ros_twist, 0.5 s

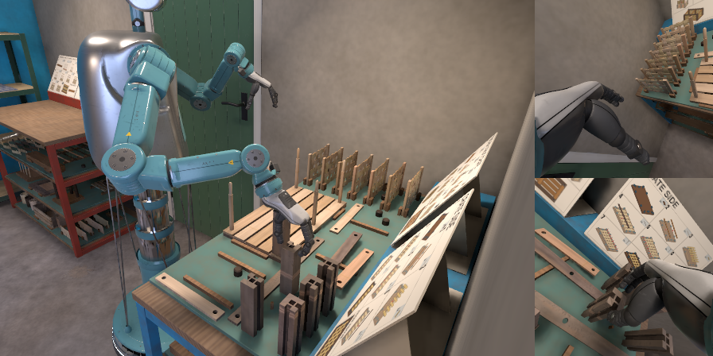R 274 -628 160, 0 0 -100, 50 -87 0, 50, tips 15 14 124, 21 79 126, 4 80 126. L 471 53 325, 0 0 -100, -100 1 0, 96, tips 15 12 123, 21 -106 124, 4 -106 125. Base. Camera -56 -1232 655, 36 83 -43, 92 -39 2

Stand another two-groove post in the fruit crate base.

right_twist: {linear: {x: 0.000, y: -0.001, z: -0.034}, angular: {x: 0.00, y: 0.00, z: 0.00}}
right_gripper: {position: 0.045}
right_thumb: {thumb_x: 0.000, thumb_y: 0.006, thumb_z: 0.000}
right_index: {index_x: 0.000, index_y: -0.003, index_z: 0.000}
right_middle: {middle_x: 0.000, middle_y: -0.002, middle_z: 0.000}
left_twist: {linear: {x: 0.000, y: 0.000, z: 0.000}, angular: {x: 0.00, y: 0.00, z: 0.00}}
left_gripper: {position: 0.096}
left_thumb: {thumb_x: 0.000, thumb_y: 0.000, thumb_z: 0.000}
left_index: {index_x: 0.000, index_y: 0.000, index_z: 0.000}
left_middle: {middle_x: 0.000, middle_y: 0.000, middle_z: 0.000}
cmd_vel: {linear: {x: 0.000, y: 0.000}, angular: {z: 0.000}}
